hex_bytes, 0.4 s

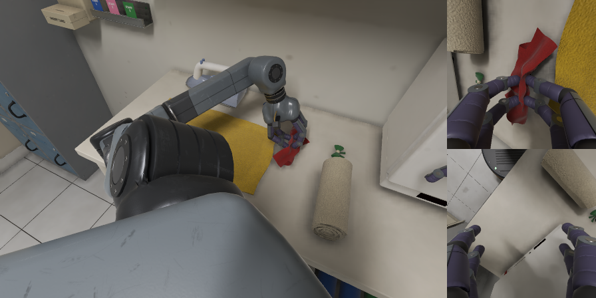R 494 405 200, 0 100 0, -32 0 95, 151, tips 22 -87 176, 22 87 176, -22 87 176, -22 -87 176. L 233 572 537, 43 89 -14, -85 45 28, 7, tips 22 15 174, 22 -11 173, -22 -10 174, -22 13 174. Head 71 49. Camera 602, 0 75 66, 100 0 0

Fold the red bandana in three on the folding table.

80080080080080080000080080080080080080080080080080080080080080380C6237F9801CFC80080C80B8007EC80B8007E880A800827806800800
